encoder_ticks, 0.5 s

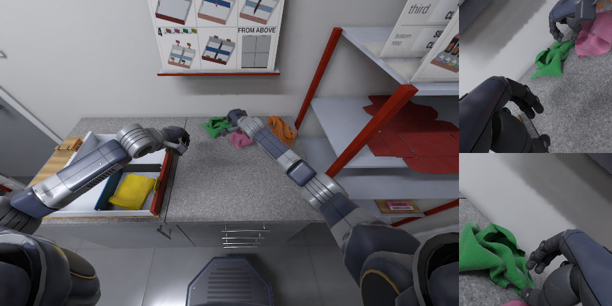R joints 7 51 -54 50 16 -27 27, 731 -12 63, 40 14 -91, 86 29 42, 24, tips 15 26 124, 24 64 126, 7 67 126, -10 40 64, -21 39 58. L joints 61 66 -91 108 42 -58 37, 526 182 130, 14 -4 -99, -96 26 -14, 30, tips 15 -25 124, 24 -69 125, 6 -70 125, -10 -40 66, -22 -39 59. Torso joints 651. Base. Head 0 52. Camera 110 1 635, 61 0 -79, 0 -100 0
2133,2630,1433,2618,2228,1737,2354,24,15,26,124,24,64,126,7,67,126,-10,40,64,-21,39,58,2741,2803,1010,3275,2521,1391,2469,30,15,-25,124,24,-69,125,6,-70,125,-10,-40,66,-22,-39,59,651,0,0,2048,2048,2640

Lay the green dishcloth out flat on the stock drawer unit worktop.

2102,2667,1450,2638,2229,1588,2389,34,15,22,124,24,71,126,6,72,126,-10,40,66,-21,39,60,2741,2803,1010,3275,2521,1391,2469,30,15,-24,124,24,-69,125,6,-70,125,-10,-40,66,-21,-39,59,651,0,0,2048,2047,2640
